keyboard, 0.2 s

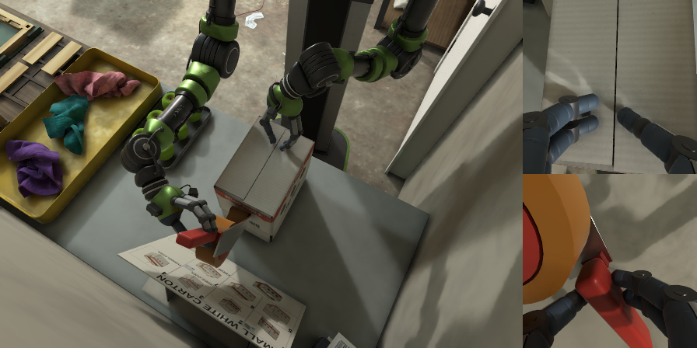R -116 718 214, 78 -17 -60, 28 -77 58, 18, tips 0 -21 146, 12 10 144, -12 19 146. L 38 813 488, -11 90 -43, -85 14 51, 17, tips 0 16 144, 12 -19 146, -12 -18 145. Base. Camera 1062, -1 90 44, 100 1 0

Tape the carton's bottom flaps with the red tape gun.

R> d2 r17 w4 k1 x15 index 0 1 1 L> z6
